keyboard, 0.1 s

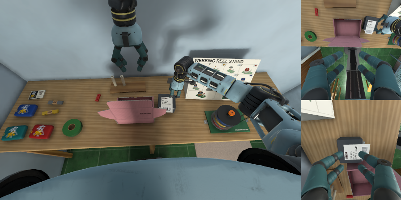R 137 618 403, -5 100 0, -10 0 -100, 34, tips 19 -25 131, 19 25 131, -19 25 131, -19 -25 131. L -66 307 316, 0 99 -12, 100 0 6, 36, tips 18 26 131, 19 -26 131, -19 -26 131, -19 26 131. Base. Camera 1603, 0 87 49, 100 0 0

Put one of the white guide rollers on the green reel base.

B 1 16 0.0
